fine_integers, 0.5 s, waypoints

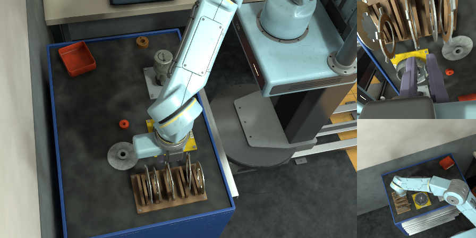R 526 422 121, 0 0 -100, 100 0 0, 13. Camera 653 800 935, -18 -49 -85, -97 23 7
52596,42159,12105,22158,22212,41,1335

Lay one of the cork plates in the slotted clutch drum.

52665,42501,10110,22139,22228,33,1335
